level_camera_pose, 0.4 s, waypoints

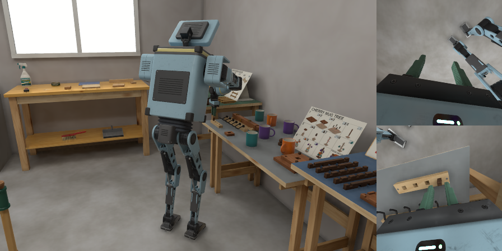R 218 625 2357, -1 100 0, -31 0 95, 27. L -81 559 2206, 0 100 0, 6 0 -100, 66. Base. Camera 706, 0 29 96, 100 0 0
R554656839499600500469500595027 L480640801500600500506500400066 B500500500

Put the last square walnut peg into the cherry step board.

R555664839
